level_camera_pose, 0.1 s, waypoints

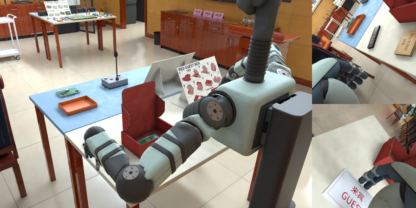R 349 739 1350, 0 100 -1, -77 0 -64, 52, tips 12 6 104, 20 71 105, 5 71 105, -9 34 54. L -221 681 843, -5 100 8, 42 10 -90, 60, tips 12 -3 105, 17 -75 106, 3 -75 105, -11 -76 102. Base. Camera 1629, 1 45 89, 100 -2 0
R587685588500600499423500436052t500500500i500500500m500500500r500500500 L445670461495600508542510410060t500500500i500500500m500500500r500500500 B500500500

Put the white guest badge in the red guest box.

R572682588500600499413500451039t500503500i500498500m500499500 Li500501500m500502500
